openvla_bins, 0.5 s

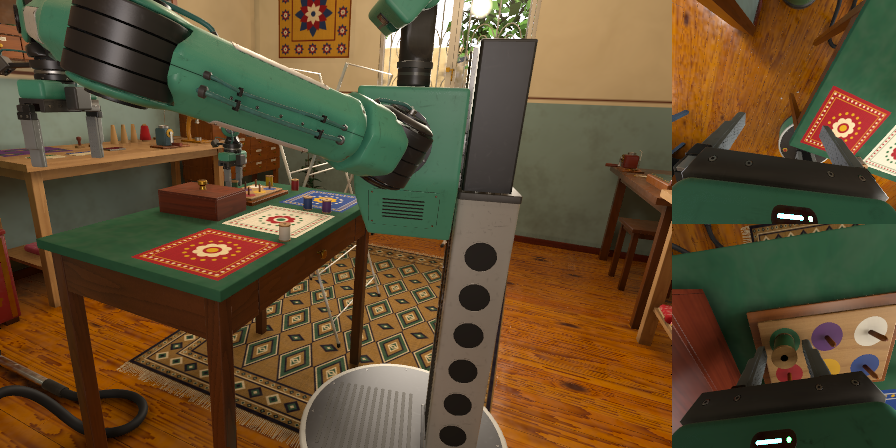R -381 -148 1482, -4 95 30, 38 -26 89, 52. L -462 -120 692, -4 95 30, 21 -28 94, 110. Base. Camera 1148, 4 -95 -29

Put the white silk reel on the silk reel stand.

130 100 119 128 128 128 121 128 128 128 128 128 128 255 128 128 128
